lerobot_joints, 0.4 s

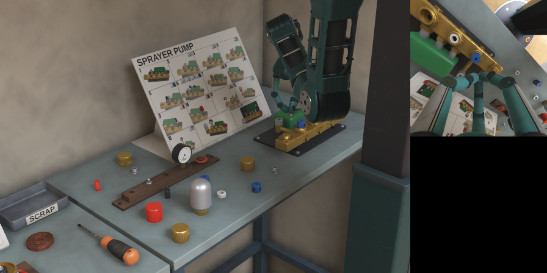R joints 27 -4 122 -29 -90 -138, 328 -184 122, 0 1 -100, -23 97 1, 3, tips 0 -9 151, 9 5 152, -9 5 152. Torso joints 811. Base. Camera -550 897 707, 68 -59 -44, -67 -74 -3
{"j1.pos": 26.7, "j2.pos": -3.9, "j3.pos": 121.6, "j4.pos": -29.2, "j5.pos": -89.7, "j6.pos": -137.5, "grip.pos": 2, "thumb_x.pos": 0.0, "thumb_y.pos": -8.9, "thumb_z.pos": 151.5, "index_x.pos": 9.0, "index_y.pos": 5.2, "index_z.pos": 151.9, "middle_x.pos": -8.9, "middle_y.pos": 5.2, "middle_z.pos": 151.7, "t1.pos": 811.3, "forward.pos": 0.0, "left.pos": 0.0, "turn_left.pos": 0.0}

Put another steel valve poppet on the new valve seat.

{"j1.pos": 41.3, "j2.pos": 1.5, "j3.pos": 113.8, "j4.pos": -24.0, "j5.pos": -82.6, "j6.pos": -145.1, "grip.pos": 0, "thumb_x.pos": 0.0, "thumb_y.pos": -1.2, "thumb_z.pos": 147.3, "index_x.pos": -1.2, "index_y.pos": -1.3, "index_z.pos": 145.4, "middle_x.pos": 1.5, "middle_y.pos": -0.5, "middle_z.pos": 145.3, "t1.pos": 811.3, "forward.pos": 0.0, "left.pos": 0.0, "turn_left.pos": 0.0}
